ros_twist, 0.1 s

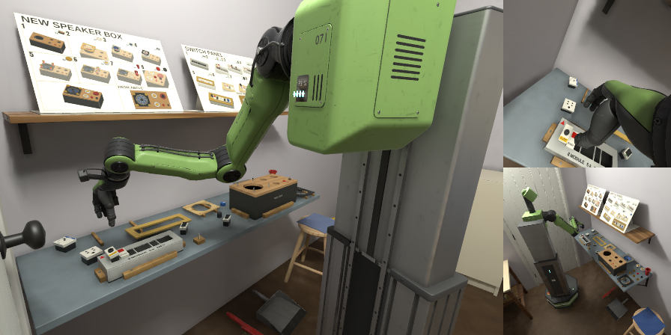R 461 -445 941, 1 -1 -100, 36 -93 1, 57, tips 15 11 125, 24 83 125, 6 83 125, -10 40 66. Base. Camera 377 333 1271, -41 -88 -25, -91 42 3

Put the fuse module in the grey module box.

twist: {linear: {x: -0.001, y: -0.003, z: -0.049}, angular: {x: 0.00, y: 0.00, z: 0.00}}
gripper: {position: 0.057}
thumb: {thumb_x: 0.000, thumb_y: 0.000, thumb_z: 0.000}
index: {index_x: 0.000, index_y: 0.000, index_z: 0.000}
middle: {middle_x: 0.000, middle_y: 0.000, middle_z: 0.000}
ring: {ring_x: 0.000, ring_y: 0.000, ring_z: 0.000}
cmd_vel: {linear: {x: 0.000, y: 0.000}, angular: {z: 0.00}}
